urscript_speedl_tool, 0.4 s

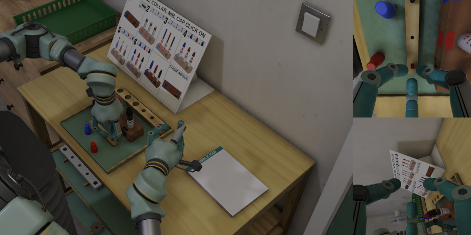R 0 860 774, 27 16 95, -52 85 1, 39, tips 0 -28 146, 24 14 147, -24 14 147. L -201 1008 896, 0 100 0, 32 0 95, 15, tips 0 15 146, 13 -8 146, -13 -8 146. Base. Camera 1065, 0 72 69, 100 -1 0

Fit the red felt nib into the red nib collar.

speedl(in_tool([0.000, 0.000, 0.000, 0.00, 0.00, 0.00]), a=5) # right
rq_move(184) # right
set_thumb([0.000, 0.000, 0.000]) # right
set_index([0.000, 0.000, 0.000]) # right
set_middle([0.000, 0.000, 0.000]) # right
speedl(in_tool([-0.002, 0.000, 0.047, 0.00, 0.00, 0.00]), a=5) # left
rq_move(229) # left
set_thumb([0.000, 0.000, 0.000]) # left
set_index([0.000, 0.000, 0.000]) # left
set_middle([0.000, 0.000, 0.000]) # left
set_base([0.000, 0.000, 0.000])
